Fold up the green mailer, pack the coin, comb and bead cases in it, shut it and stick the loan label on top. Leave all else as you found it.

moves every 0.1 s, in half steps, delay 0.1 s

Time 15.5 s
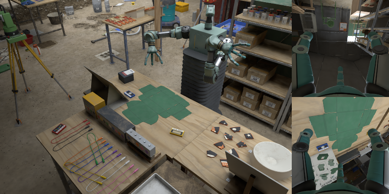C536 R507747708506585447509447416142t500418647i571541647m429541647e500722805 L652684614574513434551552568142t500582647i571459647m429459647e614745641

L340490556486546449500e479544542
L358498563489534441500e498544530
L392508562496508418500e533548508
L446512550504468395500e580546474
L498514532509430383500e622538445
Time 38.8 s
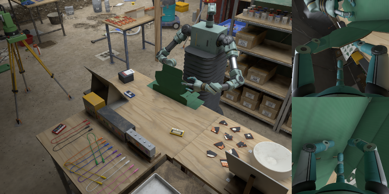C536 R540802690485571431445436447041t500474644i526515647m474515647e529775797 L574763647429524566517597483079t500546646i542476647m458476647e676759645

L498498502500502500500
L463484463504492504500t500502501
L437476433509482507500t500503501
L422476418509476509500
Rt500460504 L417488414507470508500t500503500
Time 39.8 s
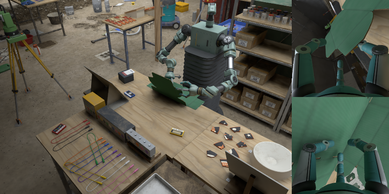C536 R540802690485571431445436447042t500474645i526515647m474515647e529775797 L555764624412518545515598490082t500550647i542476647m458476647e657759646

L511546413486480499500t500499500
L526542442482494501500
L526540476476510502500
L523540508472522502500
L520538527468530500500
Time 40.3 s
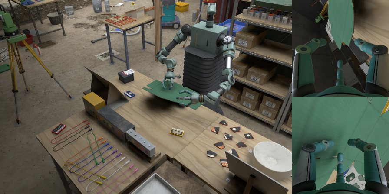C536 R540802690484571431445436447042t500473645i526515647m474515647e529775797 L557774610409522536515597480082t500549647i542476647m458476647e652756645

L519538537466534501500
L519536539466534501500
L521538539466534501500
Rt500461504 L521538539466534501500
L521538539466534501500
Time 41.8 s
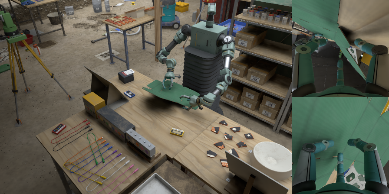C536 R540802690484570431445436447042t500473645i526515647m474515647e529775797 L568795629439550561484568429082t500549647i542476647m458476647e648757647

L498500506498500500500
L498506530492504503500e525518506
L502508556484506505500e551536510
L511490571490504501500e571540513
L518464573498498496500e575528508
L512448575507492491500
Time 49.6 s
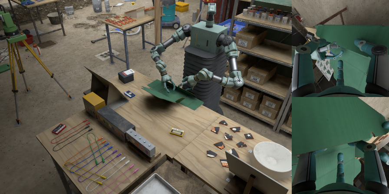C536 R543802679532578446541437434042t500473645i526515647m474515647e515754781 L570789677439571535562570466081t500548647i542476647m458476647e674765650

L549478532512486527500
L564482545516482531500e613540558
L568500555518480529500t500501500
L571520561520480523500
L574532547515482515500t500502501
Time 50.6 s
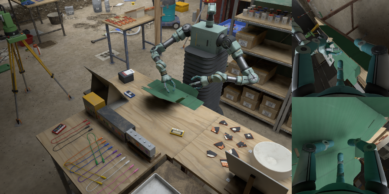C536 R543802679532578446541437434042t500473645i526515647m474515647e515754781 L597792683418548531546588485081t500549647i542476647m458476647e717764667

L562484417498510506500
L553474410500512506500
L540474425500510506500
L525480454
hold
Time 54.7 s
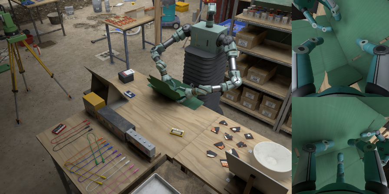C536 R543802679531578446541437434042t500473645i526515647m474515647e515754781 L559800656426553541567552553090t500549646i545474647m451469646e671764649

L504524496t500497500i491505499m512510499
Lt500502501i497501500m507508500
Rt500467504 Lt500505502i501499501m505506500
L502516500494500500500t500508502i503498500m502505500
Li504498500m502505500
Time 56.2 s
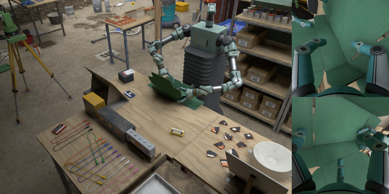C536 R533789692531582453546443432114t500416641i548528647m452528647e507741791 L560801656423551538563560548079t500539645i542476646m452474647e674766650

R424472604521470516500t500522504 L504510502488498507500
R417482595523474516500t500510501 L504510502489498509500
R408498577523480518500 L506508504487498509500
R397516550524488520500 L506508504487500511500
R392530524526494522500 L506506504487500511500
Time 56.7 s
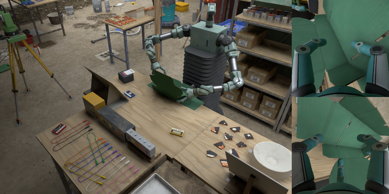C536 R516786711527592472565461435095t500444647i548528647m452528647e504731798 L561801656420549535560566545079t500539645i542476646m451474647e677767652

R405542495524498522500 L506506502489500509500
R429546465522500522500 L504508502
R468546446517500519500
R503536440
R541522465
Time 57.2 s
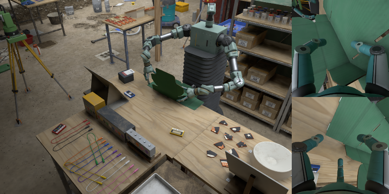C536 R499795708514598487570481431095t500444647i548528647m452528647e505732783 L561800656418547533558570543080t500539645i542476646m451474647e678768652

R575506506
R601498534
R617494535
R619496507
R614498473
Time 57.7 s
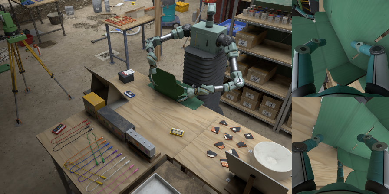C536 R516796709512599487570483431096t500444647i548528647m451526647e505733786 L561800657418547533558570543079t500539645i542476646m452474647e678768652

R589498459
R554498468m501503499
hold
Rm500503499 Lm504501500
hold
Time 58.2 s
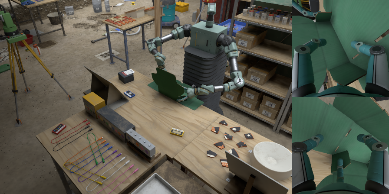C536 R530796704512598488570483431095t500444647i548528647m453527646e506733780 L561800656418547533557570543079t500539645i542476646m452474647e678768653

hold
Rm499502500
hold
hold
R502498498
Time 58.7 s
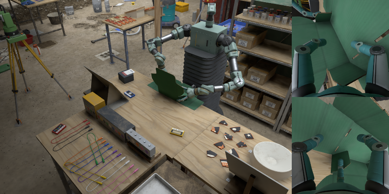C536 R530796704512598488570482431096t500444647i548528647m452528646e506733780 L561800657418547533557570543080t500539645i542476646m451473647e678768652

hold
Rm499502501
hold
hold
Rm499501500
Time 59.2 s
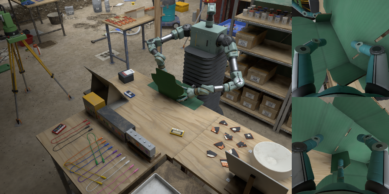C536 R530796704512598488570482431096t500444647i548528647m451529647e506733779 L561800657418547533557570543080t500539645i542476646m451473647e678768652

R496498506m499500500
R470498528
R440496557
R416494583m500500499
R419492598
R454492608m501499499
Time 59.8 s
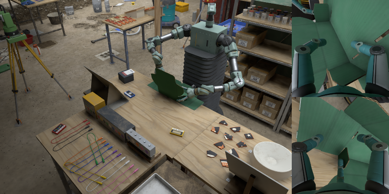C536 R520796713512598488570483431096t500444646i548528647m451529647e504732792 L561800656418547533557570543080t500539645i542476646m451473647e678768652

R499494612m500499500
R542500607 L500514496504500494500
R565508589 L497518492513500485500
R573516543 L493522490522500476500
R561518489 L493524490524500474500
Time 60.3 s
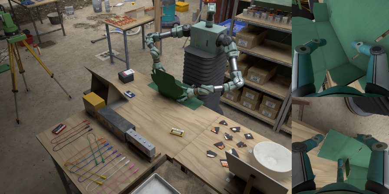C536 R523796734512598487570483431096t500444646i548528647m451528646e504731811 L561801656420549535561565546080t500539645i542476646m452472647e675766651

R520508444 L495522492517500481500
R474496422
R439486412
R435484413
R473486412
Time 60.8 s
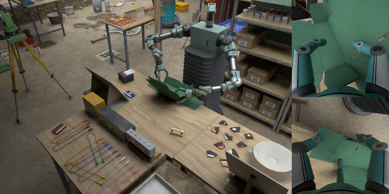C536 R522797722513598488570483431097t500444646i549528647m451528646e504732797 L560802655426553541567553552080t500540645i542476646m453471647e671764649

R521490412
R562494419
R573498430i498501499
R555498454
hold
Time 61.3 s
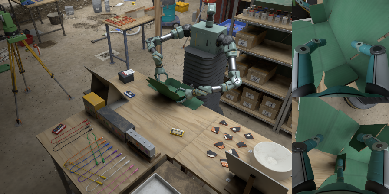C536 R528796706513598488570483431095t500444646i548526647m451527647e506732780 L560802655426553541567553552080t500540645i542476646m453471647e671764649

Ri500502500m501501500
Ri500502500
Ri501502500
Ri501502500
R487498515
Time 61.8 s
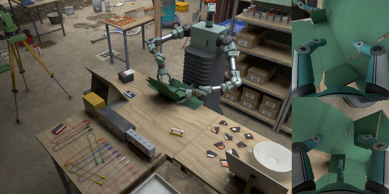C536 R530795704512598488570482431095t500444647i548528646m452528647e506733779 L560802655426553541567553552080t500540645i542476646m453471647e671764649

R463498539
R441496567m500501500
R434492583
R445490590496502498500m499500500
R461490587491504493500i500499500m500499500
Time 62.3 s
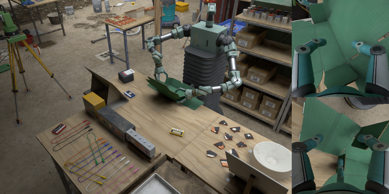C536 R521795714512598487570482431096t500444647i548529646m452529647e504731793 L560802655426553541567553552080t500540645i542476646m453471647e671764649

R480496580483510487500
R497500570475514482500
R511504565468518478500
R515504563466520475500
R519506561466520475500
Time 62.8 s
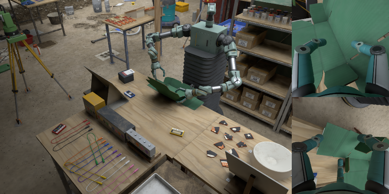C536 R519795730521593471561464429096t500444646i549528646m452528647e506732819 L560802655426553541567553552080t500540645i542476646m453471647e671764649

R519508559464520475500
R522516556462518479500
R528528554460518481500
R534538552461518483500
R540544549459520483500
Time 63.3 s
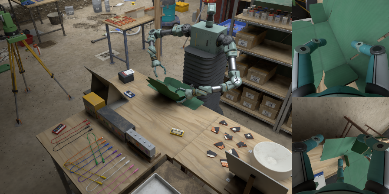C536 R523798741530578445544438435096t500444646i549528646m452528647e515731842 L560802655426553541567553552080t500540645i542476646m453471647e671764649

R538542545461520485500
R533540542463518487500
R527538536465516491500
R524546528467516488500
R522556520465514489500e571594537
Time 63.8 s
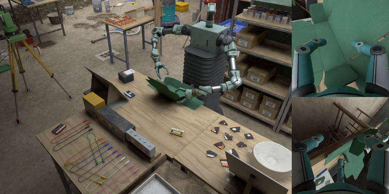C536 R530806749528557423529418450096t500444646i549528646m452528647e523734853 L560802655426553541567553552080t500540645i542476646m453471647e671764649

R515566511463514485500e594632527
R508574503459512483500e613656511
R493560490467510486500e596636491
R480536477e558596476
R469510464e520554468
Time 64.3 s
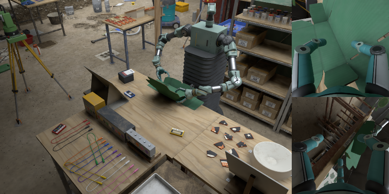C536 R531819750526532409516405471096t500444646i549528646m452528647e542761854 L560802655426553541567553552080t500540645i542476646m453471647e671764649

R465498461e499534466
R473472466500498504500e492512479
R486438475499492510500e488490499
R502410478500486520500e477466512
R516402471500482526500m500501500e465452511
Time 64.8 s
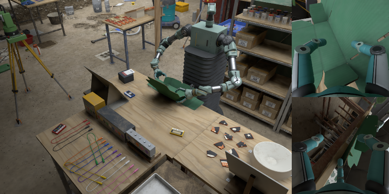C536 R526814743527531409519405473096t500444646i549528646m452527647e541762852 L560802655426553541567553552080t500540645i542476646m453472647e671764649

R529408456500480532500e454450499
R540420443501480534500e445452484
R547436434501482538500
R549452432503486538500m500502500 L504518500494500502500
R545468436505492538500 L506518502490500505500
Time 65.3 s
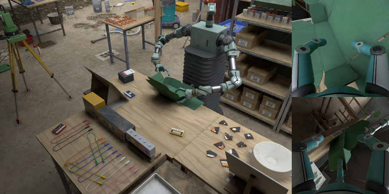C536 R533798733530539413544413477096t500444646i549528646m452527647e530753849 L560802655426553541567553552080t500540645i542476646m453472647e671764649

R540480445505498534500 L506520502488500507500
R534490451504502530500m500502500e485516465 L508520501487500509500
R525494454504504524500m500502500e510548467 L508520501485498511500
R506494445505508514500e515562457 L510520503481498515500
R487494437506508504500 L512520503475498520500
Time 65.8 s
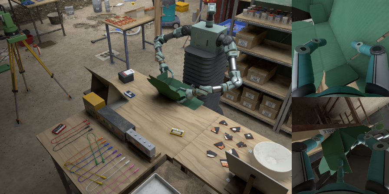C536 R540794723522546414561425475096t500444646i549528646m451528646e527757841 L560802656423551538564559550079t500538644i542476646m451472647e674766650

R472490428512502495500 L514518505470500524500
R469488430517492493500 L515514507468500527500
R478486444522480498500m500501501 L513512507470500526500
R491488461527474506500i499501501 L513512507474498522500
R504490474529470514500 L511512509477500520500
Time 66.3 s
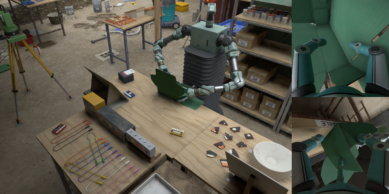C536 R535793710525554420561427470096t500444646i550527646m451528647e520758825 L562801656416544530553575539079t500534644i542476646m446474647e681770655

R508492479529470516500i498501501 L511514511479500518500
R509494485521478512500
Ri497501500m500502500
L505520508491504509500
hold
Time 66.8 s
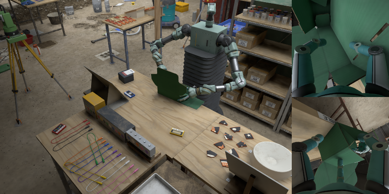C536 R535792707532567433572437470097t500444646i550528647m451528647e515754816 L563800657413542526549580534080t500534644i542476646m444474647e683771656

Ri497501500
Rm502501500
hold
R502502498498500502500 L504524506495508508500
R498502500492498505500i497501499 L502526506495516508500e489514511
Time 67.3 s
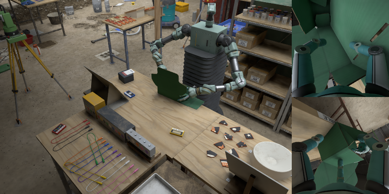C536 R536792707532567433572437470097t500444646i549528647m450529646e515754816 L563800657413542525549580534081t500535645i542476646m444474647e683771656

R494502496m503500500 L502526506495518508500e487512511
R491502491496496502500m503500501 L502526506493516509500
R491502485502494500500
R491502483504492500500i497498500
R491504481506492500500
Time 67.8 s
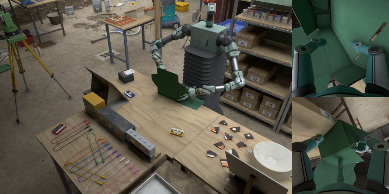C536 R534792706532566432573437474096t500444646i548530646m453529647e515755815 L563800657415542531551580532082t500536645i542476646m444473646e681769654

R493502481506490498500i497497501m499499500
R492502479506490498500i498496501
R492502479506490498500
R495502482i497496501m498499500
R497502488504496500500i496496501
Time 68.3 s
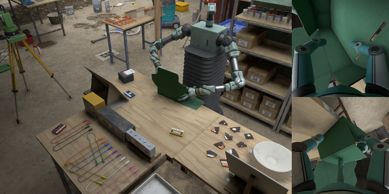C536 R532792702538567436574436477097t500444647i550530646m453529647e514754809 L563800657415542530551580531081t500536645i542476646m445473646e681769654

Ri496495500m498498500
Ri495495500
hold
hold
R504502494506496506500 L506526506491506511500
R503502490511492509500 L508524505489506513500
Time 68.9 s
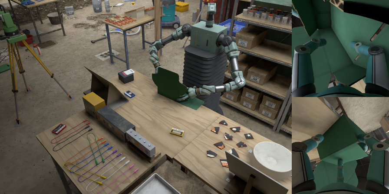C536 R532792702539567437574437478097t500444646i549528646m451528646e513754808 L563800657415542530551580531081t500536645i542476646m446473646e681769654

R503500490i495496501m500499501 L508524505489506513500
R503502492508494505500
R505502490510490505500 L506526504495506510500
R509504485517482509500i494496500
R511504481523476510500i494496500m502501500
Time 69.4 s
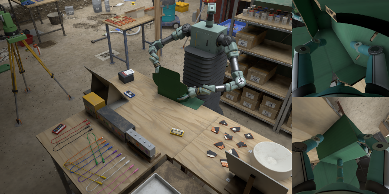C536 R532791701539573444578441479097t500444646i550528647m450527647e512752802 L563799658414542529549583527081t500537646i542476646m446473647e682770655

R512506479529474510500
R511508481531476510500
R511510483533480508500i493497500m502501500
R509514487535488505500m502501500
R507516489538496501500i492498500
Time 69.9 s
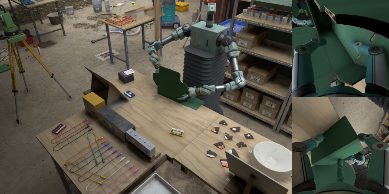C536 R534793698542584466585450482097t500444646i550527646m451528647e509745786 L563799658414541529549583527081t500537646i542476646m447473647e682770655

R508508495540504493500m503500500
R510498499541512487500m503498500
R510490499543518483500i492499500
R508484495543522487500i492500500
R501486486536524495500i493501500m502497500
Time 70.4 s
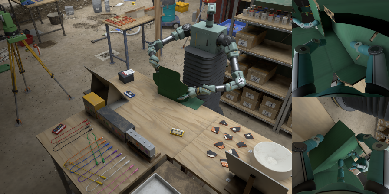C536 R536793698547587487580452464095t500444646i547526647m451530646e509739774 L563799658414542529549583526081t500537646i542476646m446473647e682770655

R496488478527526508500i497501500
R486492475514528521500i504502500m500496501
R478492476502528532500i506501500m499496501
R470490478491528537500i506501500
R469490482485524537500m498496500
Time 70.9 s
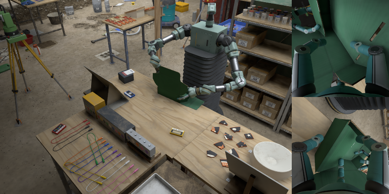C536 R534791694536593491575465444093t500444647i546527647m454529647e509733770 L563799658414541529549583526081t500537646i542476646m446474647e682770655

R475492488488516527500
Rm498497500
R496498496498504504500m498498500
Rm497498500
hold
